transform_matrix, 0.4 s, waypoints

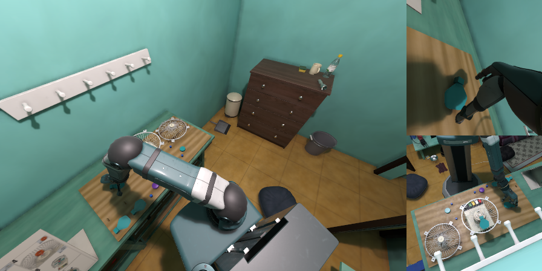R 569 416 847, 31 -5 -95, 53 84 13, 67, tips 15 -9 124, 15 102 125, 7 44 74. Base. Camera 5 132 1666, 54 -35 -77, -54 -84 0
matrix: -0.787 0.531 0.315 0.569 0.545 0.837 -0.048 0.416 -0.289 0.134 -0.948 0.847; gripper: 0.067; thumb: 0.015 -0.009 0.124; index: 0.015 0.102 0.125; middle: 0.007 0.044 0.074
base: 0.000 0.000 0.000

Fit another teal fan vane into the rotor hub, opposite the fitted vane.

matrix: -0.828 0.397 0.397 0.569 0.382 0.916 -0.118 0.412 -0.411 0.054 -0.910 0.840; gripper: 0.066; thumb: 0.015 -0.009 0.123
